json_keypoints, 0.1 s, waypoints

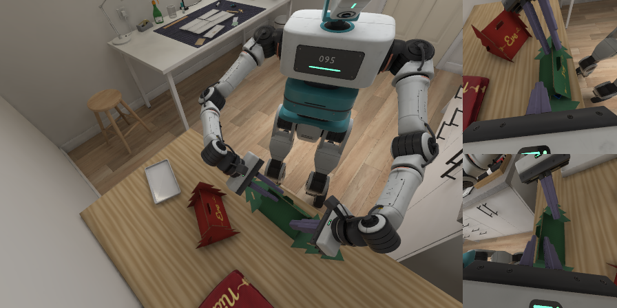R 528 -27 117, -13 74 -66, 81 -31 -50, 20. L 594 56 85, -13 -60 -79, -98 22 0, 0. Base. Camera 879 31 775, -54 -32 -78, -42 90 -9
{"right": {"points": [543.6, -115.1, 196.2, 512.4, -20.4, 126.6, 544.6, -32.7, 106.8]}, "left": {"points": [610.6, 128.1, 179.9, 584.7, 58.1, 85.5, 604.2, 53.7, 85.5]}, "base": [0.0, 0.0, 0.000]}

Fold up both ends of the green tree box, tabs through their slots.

{"right": {"points": [547.3, -130.1, 209.5, 514.9, -35.3, 140.6, 546.8, -47.5, 120.3]}, "left": {"points": [617.8, 147.2, 185.1, 592.3, 76.9, 90.7, 611.8, 72.7, 90.7]}, "base": [0.0, 0.0, 0.001]}
